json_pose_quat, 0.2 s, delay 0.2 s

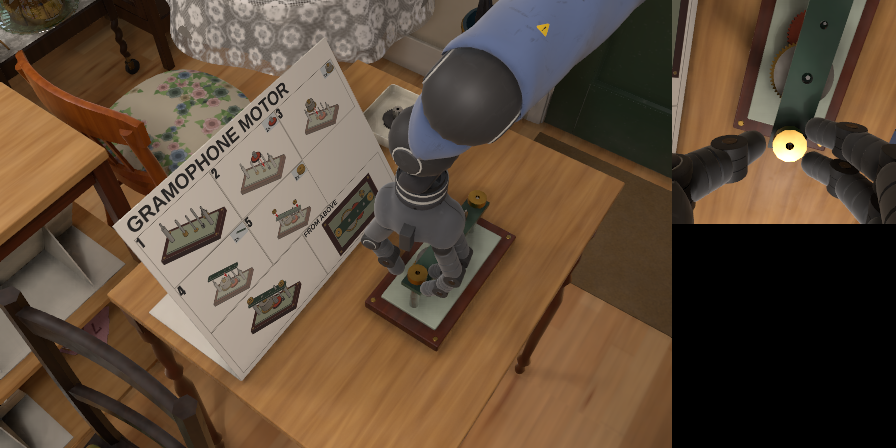R 626 37 119, 0 -2 -100, -95 -32 1, 30, tips 0 -26 176, 15 26 178, -15 26 178. Base. Camera 361 431 882, 42 -40 -81, -73 -69 -4
{"arm": {"position": [0.626, 0.037, 0.119], "rotation": [0.009, 0.813, -0.582, 0.004], "gripper": 0.030, "thumb": [0.000, -0.026, 0.176], "index": [0.015, 0.026, 0.178], "middle": [-0.015, 0.026, 0.178]}, "base": [0.000, 0.000, 0.000]}

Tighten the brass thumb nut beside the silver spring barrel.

{"arm": {"position": [0.620, 0.034, 0.121], "rotation": [0.006, 0.813, -0.582, 0.003], "gripper": 0.031, "thumb": [0.000, -0.027, 0.176], "middle": [-0.015, 0.027, 0.178]}}
